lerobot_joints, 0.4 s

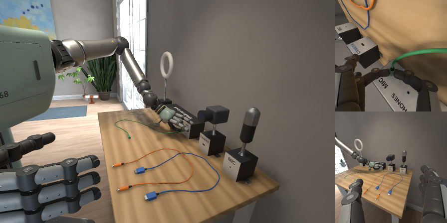R joints -15 37 46 139 -65 24 155, 420 -233 274, 56 82 -7, 83 -56 4, 126, tips 0 -75 145, 23 74 147, 0 74 147, -23 74 147. L joints -59 117 17 114 8 -22 71, 615 339 41, 77 -22 -59, -35 64 -69, 5, tips 0 14 129, 23 -78 145, 0 -9 131, -23 -78 145. Torso joints 657. Base. Camera 581 -414 426, -6 93 -35, 99 9 6
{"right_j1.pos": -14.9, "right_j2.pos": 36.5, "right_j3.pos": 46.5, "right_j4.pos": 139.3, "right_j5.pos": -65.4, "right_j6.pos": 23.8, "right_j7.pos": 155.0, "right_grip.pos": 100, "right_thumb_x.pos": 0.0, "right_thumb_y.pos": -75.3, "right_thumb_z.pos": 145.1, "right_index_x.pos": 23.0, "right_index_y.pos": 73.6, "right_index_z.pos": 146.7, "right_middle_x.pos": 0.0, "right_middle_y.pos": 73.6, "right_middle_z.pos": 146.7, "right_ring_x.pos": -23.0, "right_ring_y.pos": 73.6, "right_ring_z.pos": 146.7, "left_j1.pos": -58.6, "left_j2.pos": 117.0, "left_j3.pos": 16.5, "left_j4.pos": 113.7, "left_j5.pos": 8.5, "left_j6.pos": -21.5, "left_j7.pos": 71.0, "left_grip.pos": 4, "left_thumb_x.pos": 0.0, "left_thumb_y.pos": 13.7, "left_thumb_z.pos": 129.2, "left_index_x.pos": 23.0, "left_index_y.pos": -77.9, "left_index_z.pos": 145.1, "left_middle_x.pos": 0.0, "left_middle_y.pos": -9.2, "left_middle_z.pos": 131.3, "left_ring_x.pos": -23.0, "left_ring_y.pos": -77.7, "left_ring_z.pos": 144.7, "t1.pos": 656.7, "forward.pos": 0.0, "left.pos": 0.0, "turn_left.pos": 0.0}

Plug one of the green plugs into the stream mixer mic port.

{"right_j1.pos": -14.9, "right_j2.pos": 36.6, "right_j3.pos": 46.3, "right_j4.pos": 139.2, "right_j5.pos": -65.4, "right_j6.pos": 23.7, "right_j7.pos": 155.0, "right_grip.pos": 100, "right_thumb_x.pos": 0.0, "right_thumb_y.pos": -75.3, "right_thumb_z.pos": 145.1, "right_index_x.pos": 23.0, "right_index_y.pos": 73.6, "right_index_z.pos": 146.8, "right_middle_x.pos": 0.0, "right_middle_y.pos": 73.6, "right_middle_z.pos": 146.8, "right_ring_x.pos": -23.0, "right_ring_y.pos": 73.6, "right_ring_z.pos": 146.8, "left_j1.pos": -58.7, "left_j2.pos": 117.3, "left_j3.pos": 16.8, "left_j4.pos": 113.0, "left_j5.pos": 8.3, "left_j6.pos": -21.0, "left_j7.pos": 71.3, "left_grip.pos": 0, "left_thumb_x.pos": 0.0, "left_thumb_y.pos": -9.1, "left_thumb_z.pos": 109.9, "left_index_x.pos": 23.0, "left_index_y.pos": -77.4, "left_index_z.pos": 144.6, "left_middle_x.pos": 0.0, "left_middle_y.pos": 24.8, "left_middle_z.pos": 98.1, "left_ring_x.pos": -23.0, "left_ring_y.pos": -77.8, "left_ring_z.pos": 144.7, "t1.pos": 656.7, "forward.pos": -0.3, "left.pos": 0.0, "turn_left.pos": 0.0}
